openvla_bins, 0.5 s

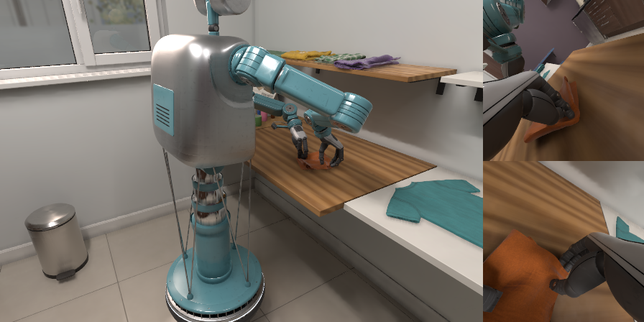R 351 5 1241, -14 87 47, 99 12 8, 24, tips 15 27 124, 21 66 125, 4 67 125. L 259 -19 1319, 14 98 13, -24 -9 97, 0, tips 10 -52 120, 20 -39 121, 6 -56 128. Base. Camera 1328, -2 -91 -41

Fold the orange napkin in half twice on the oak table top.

135 126 128 123 141 95 64 128 128 128 128 128 128 128 128 128 128 128 128 128 128 128 0 128 128 128 128 128 128 128 128 128 128 128 128
